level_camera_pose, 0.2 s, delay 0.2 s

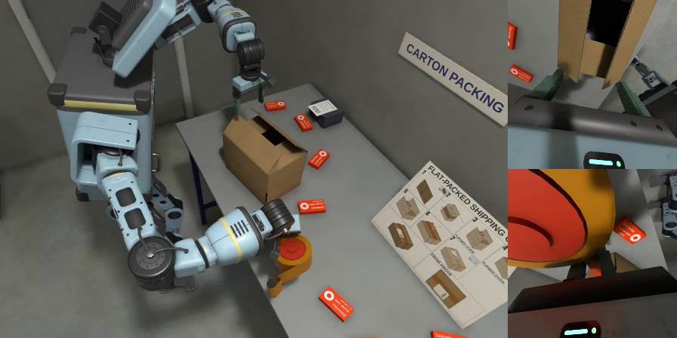R 110 910 529, 17 93 34, -98 18 0, 22. L 2 763 955, 0 100 0, -78 0 -63, 96. Base. Camera 1066, 2 76 65, 100 -2 0
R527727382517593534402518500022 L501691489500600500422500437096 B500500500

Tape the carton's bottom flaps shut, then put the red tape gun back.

R539703377539592505425535444000 L500691489
